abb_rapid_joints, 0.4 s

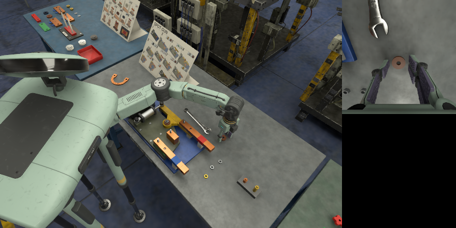R joints 37 96 84 67 -93 -98 25, 433 -598 19, 0 0 -100, 77 -64 0, 48. Torso joints 614. Base. Camera -248 -504 1005, 60 17 -79, 28 -96 0
MoveAbsJ [37.2,95.9,83.8,67.1,-92.8,-97.9,25.2], vmax, fine, tool0;
g_MoveTo 47.9;
Set_torso [614.4];
Set_base [0.0,0.0,0.0];

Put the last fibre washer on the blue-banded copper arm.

MoveAbsJ [37.2,95.8,83.8,67.1,-92.8,-97.9,25.7], vmax, fine, tool0;
g_MoveTo 22.5;
Set_base [-0.2,0.1,0.0];
